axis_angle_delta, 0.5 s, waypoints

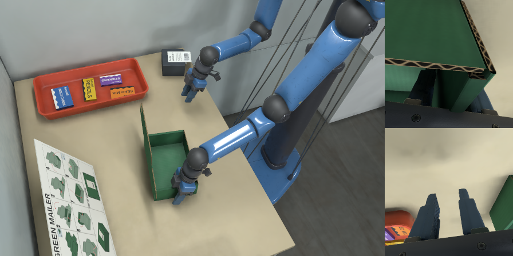R 455 -72 892, 36 4 -93, -11 99 1, 30. L 618 326 801, 34 10 -93, 5 99 12, 37. Base. Camera 826 851 1996, -25 -55 -80, -95 31 8

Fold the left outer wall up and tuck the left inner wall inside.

right position: 0.4 -0.3 0.2; rotation: 0.13 -0.04 -0.99 1.8
left position: -0.2 -0.2 -1.2; rotation: -0.65 -0.76 0.00 1.5
base: 0.0 0.0 0.0
